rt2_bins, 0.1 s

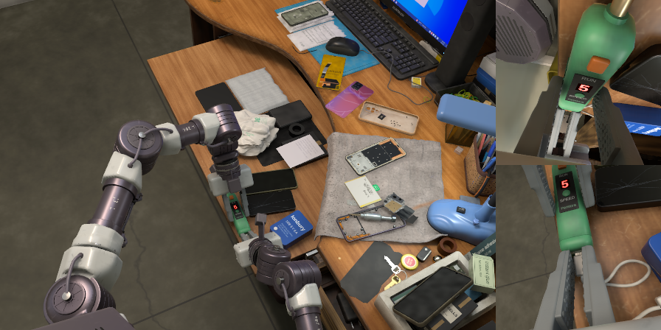R 489 321 673, 15 74 -65, 98 -20 0, 11. L 500 376 677, -12 -55 -83, 98 -21 0, 34. Camera 146 -228 1833, 32 51 -80, 84 -54 0

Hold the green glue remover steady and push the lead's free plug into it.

0 128 128 128 128 128 128 255 128 128 127 128 128 128 219
